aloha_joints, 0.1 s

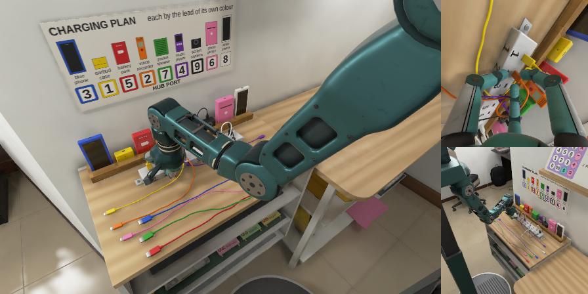R joints -20 18 83 2 -102 19, 543 142 56, 61 3 -79, 79 -1 61, 25, tips 0 -22 154, 18 10 152, -17 10 152. Torso joints 767. Base. Camera 10 283 592, 61 -42 -67, -55 -83 1
[-0.341, 0.309, 1.452, 0.042, -1.788, 0.340, 0.17, 0.000, -0.022, 0.154, 0.018, 0.010, 0.152, -0.017, 0.010, 0.152, 0.767, 0.000, 0.000, 0.000]

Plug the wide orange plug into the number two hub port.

[-0.353, 0.253, 1.638, 0.062, -1.916, 0.376, 0.20, 0.000, -0.027, 0.155, 0.016, 0.010, 0.152, -0.017, 0.010, 0.152, 0.767, 0.000, 0.000, 0.000]
